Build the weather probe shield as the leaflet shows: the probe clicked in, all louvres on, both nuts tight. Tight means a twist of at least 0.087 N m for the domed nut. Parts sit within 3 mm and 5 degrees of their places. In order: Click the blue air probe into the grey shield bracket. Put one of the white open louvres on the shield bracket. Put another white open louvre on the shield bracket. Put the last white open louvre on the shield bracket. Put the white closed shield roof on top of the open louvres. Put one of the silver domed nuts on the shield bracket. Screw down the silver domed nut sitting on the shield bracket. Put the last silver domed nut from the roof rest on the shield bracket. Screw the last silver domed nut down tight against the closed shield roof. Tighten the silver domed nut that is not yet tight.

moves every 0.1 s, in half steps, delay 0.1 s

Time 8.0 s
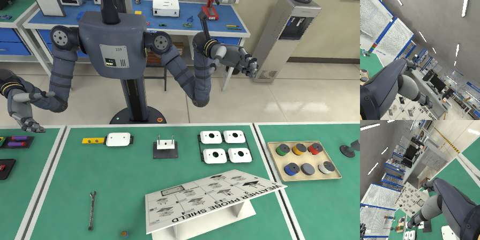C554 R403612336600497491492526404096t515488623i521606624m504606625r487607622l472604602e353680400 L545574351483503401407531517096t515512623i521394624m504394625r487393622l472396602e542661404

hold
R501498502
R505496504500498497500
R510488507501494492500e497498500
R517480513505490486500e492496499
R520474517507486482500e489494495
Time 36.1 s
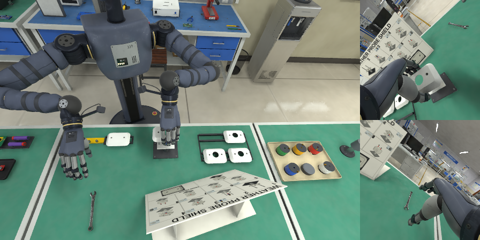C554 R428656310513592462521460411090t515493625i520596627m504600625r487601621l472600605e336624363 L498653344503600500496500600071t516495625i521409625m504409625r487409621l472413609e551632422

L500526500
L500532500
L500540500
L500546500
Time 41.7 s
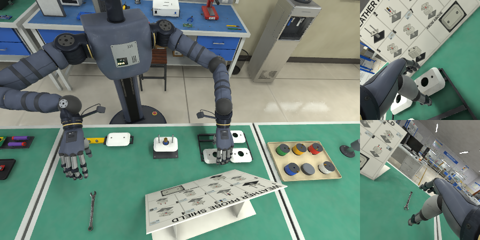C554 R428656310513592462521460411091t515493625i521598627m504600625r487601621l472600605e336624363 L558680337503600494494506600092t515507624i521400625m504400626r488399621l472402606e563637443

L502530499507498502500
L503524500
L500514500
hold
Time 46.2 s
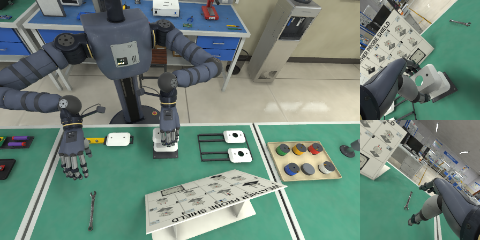C554 R428656310513592462521460411090t515494625i521596627m504600625r487601621l472600605e336624363 L498655343504600501494499600071t515497625i521412625m504411625r488411621l473417611e552626422

L498542501
L501546502
L500544500
L500538500e501516504
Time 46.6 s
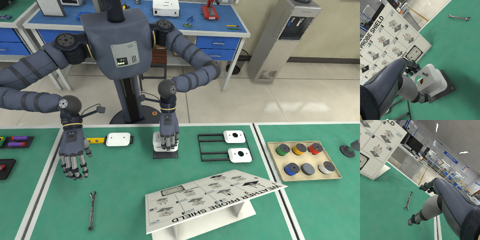C554 R428656309513592462521460411090t515494625i521596627m504600625r487601621l472600605e336624363 L498664343504600501494499600071t515497625i521412625m504411625r488411621l473417611e552630424

L500528500e502506503
L500520500
L500510500
hold
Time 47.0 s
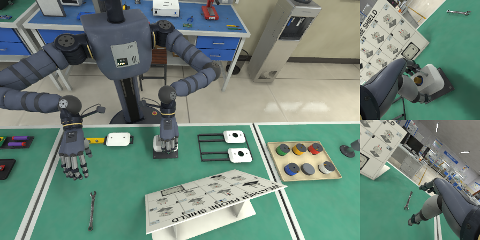C554 R428656309513592462521460411090t515493625i521596627m504600625r487601621l472600605e336624363 L498670343504600501494499600071t515497625i521412625m504411625r488411621l473417611e552633424

hold
Lt500491500i499505500m500502499l501501500
Lt500497500i500502500m500501500r500501500l500499500
Lt500501500i500499500m500499500r500499500
Lt500502500i500498500m500498500r500497500l499496499
Lt500502500i500497500m500497500r500496500l499496499
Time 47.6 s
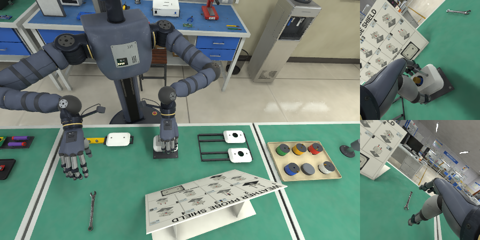C554 R428656310513592462521460411090t515493625i521596627m504600625r487601621l472600605e336624363 L498671343504600501494499600074t515499625i521410625m504410625r488410621l473416611e552633424

hold
Li500496500m500497500r500497500l500494498
Lt500499500l500493498
L501496502t500503500i500495500m500496500r500496500l500490496
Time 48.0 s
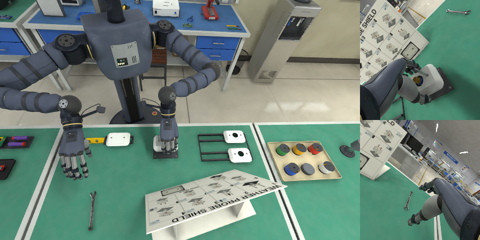C554 R428656310513592462521460411090t515493625i521596627m504600625r487601621l472600605e336624363 L498671343504600501494499600079t515501624i521407625m504407625r488406621l473414610e552633424

L501476502t500506500i500494500m500494500r500493500
L503450500l500493497
L510428503r500497500l499494497
L523418508499500498500l499494497
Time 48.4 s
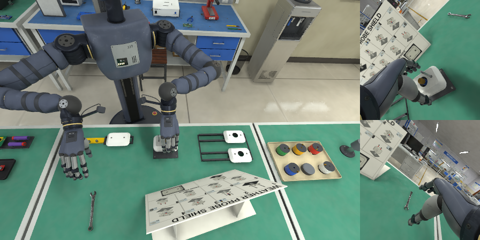C554 R428656309513592462521460411090t515493625i521596627m504600625r487601621l472600605e336624363 L499664343504600501494499600091t515506624i521400625m504401625r487399622l473406607e552631424

L552430517494500495500m500499500l499494498
L577452523490500493500
L593478529487500492500e551488574
Re502494499 L598496532486500491500e549500583
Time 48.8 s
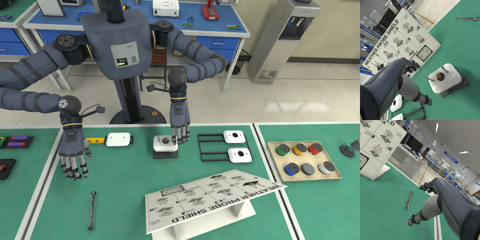C554 R428656310513592462521460411090t515493625i521596627m504600625r487601621l472600605e336624363 L511651347508600495494505600092t515506624i521400625m504400625r487399622l472400605e558625430

L598510532487500489500l500500501e543512590
L597518531487500489500e536514590
L596528529489500491500l500501500e532512591
L596532529489500491500l500499500
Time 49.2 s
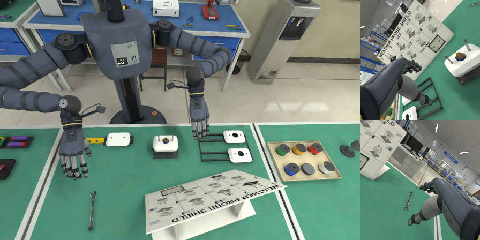C554 R428656310513592462521460411090t515493625i521596627m504600625r487601621l472600605e336623363 L532653353516598485495515599092t515507624i521400625m504400625r487399622l472401605e567626448

L593534529487500489500
L593536529486500491500
L594536530486500491500
L594534530486500491500
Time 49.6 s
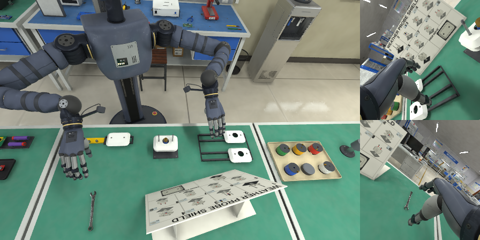C554 R428656310513592462521460411090t515493625i521597627m504600625r487601621l472600605e336624363 L553661359522595476497525597092t515507624i521400625m504400625r487399622l472400604e571628467

L594534530487500489500
L593534529489500491500
L586530526491500494500
L577526523495500496500
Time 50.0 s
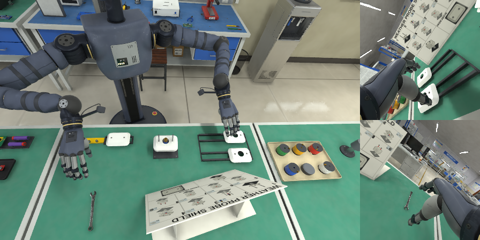C554 R428656310513592462521460411090t515493625i521597627m504600625r487601621l472600605e336624363 L570667364528591469499533594092t515507624i521400625m504400625r487399622l472400604e571629482

L560522518
L544516513499500498500
L522508506e501492504
hold
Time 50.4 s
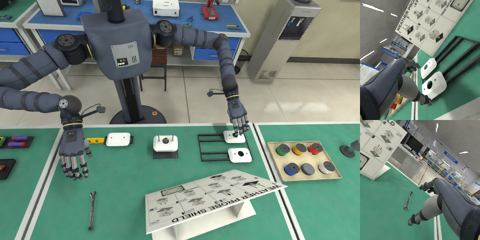C554 R428656310513592462521460411090t515493625i521597627m504600625r487601621l472600605e336624363 L584672369529589466500535594092t515507624i521400625m504400625r487399622l472400604e571628487

hold
hold
L504506495506500505500
L509512491514498512500
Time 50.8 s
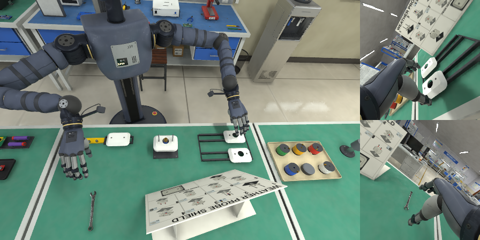C554 R428656310513592462521460411090t515494625i521597627m504600625r487601621l472600605e336624363 L585672369529590467500535594092t515507624i521400625m504400625r487399622l472400604e571627487

L511514487519498516500
L509516486521500519500
L511520485523500521500
L511522485525500521500
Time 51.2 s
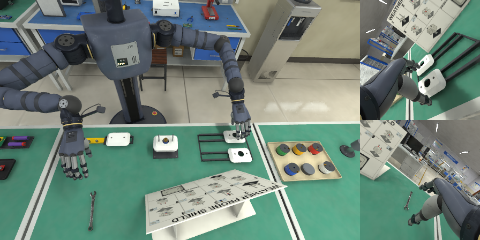C554 R428656310513592462521460411090t515493625i521597627m504600625r487601621l472600605e336624363 L586675367520596478496523597092t515507624i521400625m504400625r487399622l472400604e572627480

L509522486525500521500
L507522490523500521500
L505526494515500514500
L503528498509500509500
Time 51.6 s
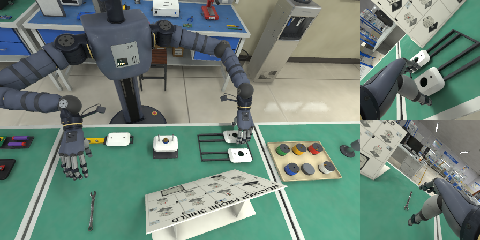C554 R428656309513592462521460411090t515493625i521597627m504600625r487601621l472600605e336624363 L588681364502600497494503600092t515507624i521400625m504400625r487399622l472400604e571628469

L502528499505500504500
L500524500
L500514500
hold
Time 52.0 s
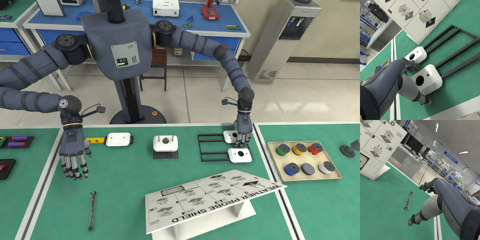C554 R428656310513592462521460411090t515493625i521597627m504600625r487601621l472600605e336624363 L588686364500600500494500600092t515507624i521400625m504400625r487399622l472400604e571630465

L500500500
hold
Lt500496500i500505500m500505500r500504500
Lt500488500i500513500m500512500r500512500l500507503
Li500513500m500512500r500512500
Lt500490500i500505500m500510500r500511500l500506503
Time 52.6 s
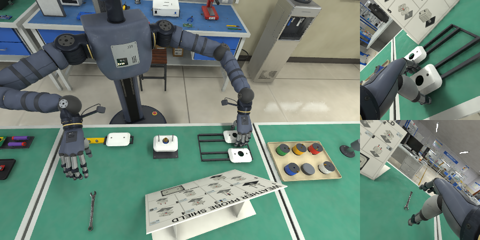C554 R428656310513592462521460411090t515493625i521597627m504600625r487601621l472600605e336624363 L588687364500600500494500600081t515501625i521406625m504405625r488404622l472401605e571630465

Lt501500500m501500500l500509502
Lt500495500i500503500m500499500r501500500
Ri500503499 Lt499489501i500506501m501500500r501500500
Lt499486501m500503500
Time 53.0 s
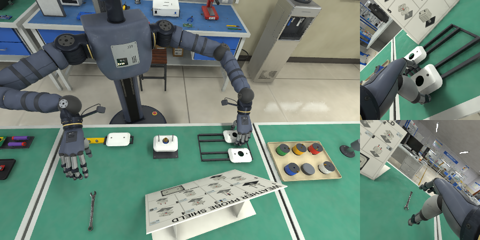C554 R428656310513592462521460411090t515493625i521597627m504600625r487601621l472600605e336624363 L588687364500600500494500600073t516499624i521411625m504410625r488412622l472413609e571630465

L500496500i500506500r500501500
L500484500t500488500i500508500
L498468501
L494452499e504476502
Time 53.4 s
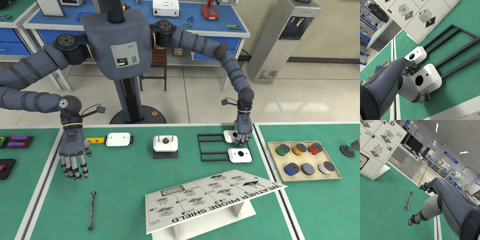C554 R428656310513592462521460411090t515493625i521597627m504600625r487601621l472600605e336624363 L588685364500600500494500600071t515497625i521411625m504411625r488410621l472414609e571630465

L486440498i499507500
L464436492
L439440485
L419448480
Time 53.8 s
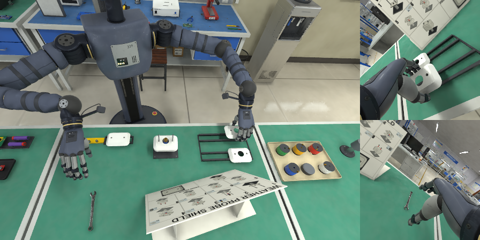C554 R428656310513592462521460411090t515494625i521597627m504600625r487601621l472600605e336624363 L584674364500600500494500600071t515497625i521411625m504411625r488410621l472414609e571625466

L409456480
L406462480
L406462477e496486471
L405464478e495480466
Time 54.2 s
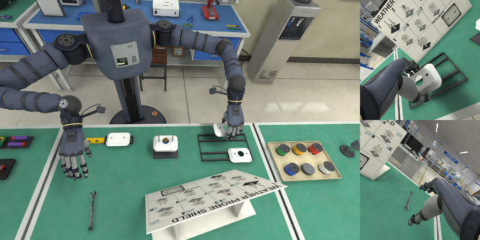C554 R428656310513592462521460411090t515494625i521597627m504600625r487601621l472600605e336624363 L566664359500600500494500600071t515497625i521411625m504411625r488410621l472414609e571623463

L405462478
L405462478
L405460478
L406464480
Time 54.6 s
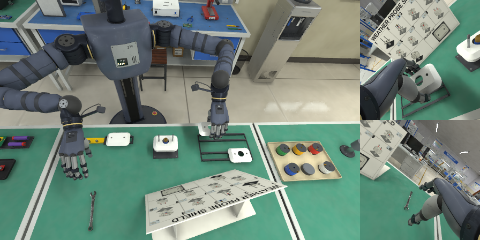C554 R428656310513592462521460411090t515493625i521597627m504600625r487601621l472600605e336624363 L548657355500600500494500600071t515497625i521411625m504411625r488410621l472414609e570619454

L405468478
L402480478
L399488477e471488437
L403498479e468486439
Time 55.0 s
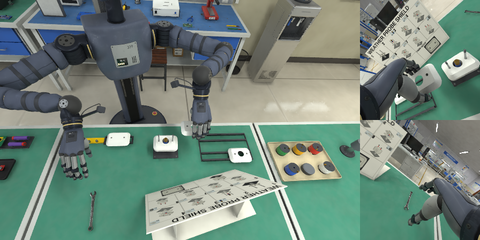C554 R428656310513592462521460411090t515493625i521597627m504600625r487601621l472600605e336624363 L525650350500600500494500600071t515497625i521411625m504411625r488410621l472414609e565617442

L411506480
L423508482
L437506484
L453506490
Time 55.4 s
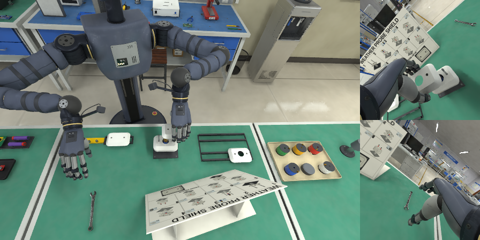C554 R428656310513592462521460411090t515493625i521597627m504600625r487601621l472600605e336624363 L506650345500600500494500600071t515497625i521411625m504411625r488410621l472414609e558615430

L465504493
L480502497
hold
hold
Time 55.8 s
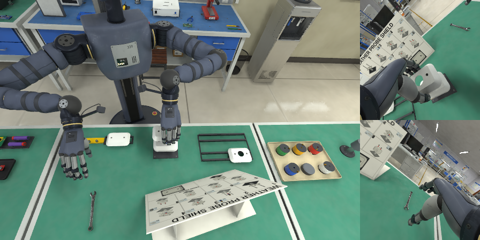C554 R428656310513592462521460411090t515493625i521598627m504600625r487601621l472600605e336624363 L499651344500600500494500600071t515497625i521411625m504411625r488410621l472414609e554615424

hold
hold
L500504500500502497500
L502508499502504493500
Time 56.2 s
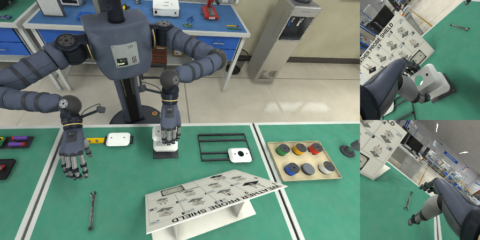C554 R428656310513592462521460411091t515493625i521598627m504600625r487601621l472600605e336624363 L498651343500600500494500600071t515497625i521411625m504411625r488410621l472414609e554615424

L502510499502502493500
L500510500
L498514501
L498518501
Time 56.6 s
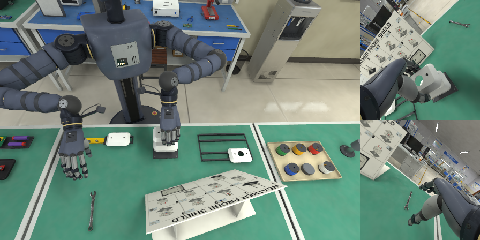C554 R428656309513592462521460411091t515493625i521598627m504600625r487601621l472600605e336624363 L499653343504600501495499600071t515497625i521411625m504411625r488410621l472414609e554615423

L500524500
Ri500502499 L500528500
L500532500t499488500i501507500m500503500r499502500
L500536500e504512505
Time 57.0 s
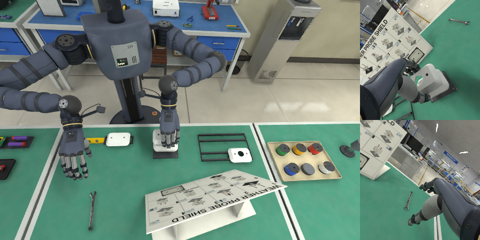C554 R428656310513592462521460411090t515494625i521598627m504600625r487601621l472600605e336624363 L499658343504600501495499600071t515497625i521411625m504411625r488410621l472414609e554618424

L500534500
L501530502
L500524500
L500518500
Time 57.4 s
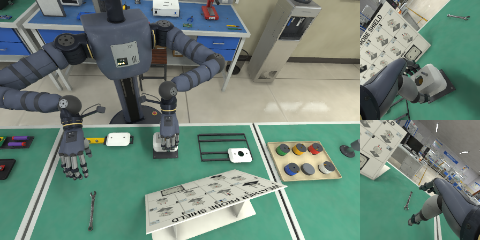C554 R428656310513592462521460411089t515494625i521596627m504600625r487601621l472600605e336624363 L498665343504600501495499600071t514497625i522412625m504411625r487410621l472414609e554621424

hold
hold
hold
Lt500494500i500503500m500501500r500501500
